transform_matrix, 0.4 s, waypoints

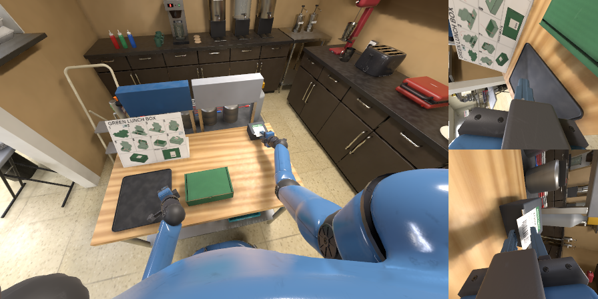R 747 -404 81, 86 7 -50, 50 4 87, 30. L 442 215 137, 74 35 -57, -52 -24 -82, 0. Base. Camera 103 -14 836, 60 -12 -79, -19 -98 0
right matrix: -0.082 0.498 0.863 0.747 0.997 0.040 0.072 -0.404 0.002 0.866 -0.500 0.081; gripper: 0.030
left matrix: 0.429 -0.518 0.740 0.442 -0.903 -0.244 0.353 0.215 -0.003 -0.820 -0.572 0.137; gripper: 0.000
base: 0.000 0.000 0.000

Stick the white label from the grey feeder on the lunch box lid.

right matrix: -0.079 0.499 0.863 0.747 0.997 0.039 0.069 -0.404 0.001 0.866 -0.500 0.081; gripper: 0.018
left matrix: 0.429 -0.518 0.740 0.442 -0.903 -0.244 0.353 0.215 -0.002 -0.820 -0.573 0.136
